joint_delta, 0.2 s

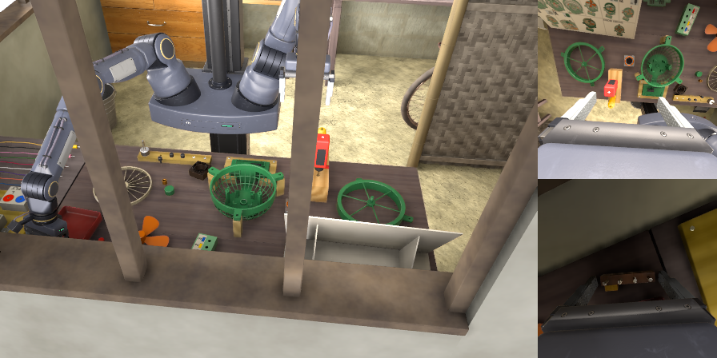R joints 15 76 -1 35 -23 50 12, 715 -363 25, 25 -8 -97, -30 -95 0, 110. L joints 3 6 1 87 -20 87 -1, 407 323 401, 0 0 -100, 0 -100 0, 110. Torso joints 575. Base. Camera 1465 325 1085, -73 -7 -68, -10 99 1

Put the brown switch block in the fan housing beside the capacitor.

R500501500497500501500479
